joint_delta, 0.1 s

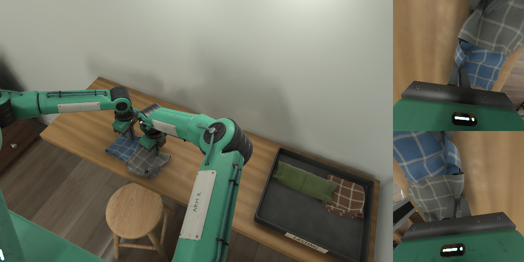R joints 96 -6 -125 71 -67 58 168, 589 110 17, -5 4 -100, 98 -18 -6, 12. L joints 77 42 -94 90 84 -78 -45, 611 237 17, -7 -4 -100, -100 6 6, 5. Torso joints 680. Base. Camera 127 -269 927, 55 24 -80, 40 -92 0

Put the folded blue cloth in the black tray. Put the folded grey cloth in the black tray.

R500499499504499499504494 L499502500503500500501495 B500500500
